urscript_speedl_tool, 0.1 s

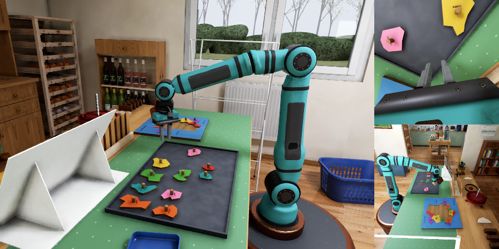R -85 444 1063, 0 100 1, -85 0 -52, 24. Camera 527, 1 33 94, 100 -4 0

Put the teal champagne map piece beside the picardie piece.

speedl(in_tool([0.210, 0.128, -0.001, -0.03, 0.00, 0.43]), a=5)
rq_move(199)
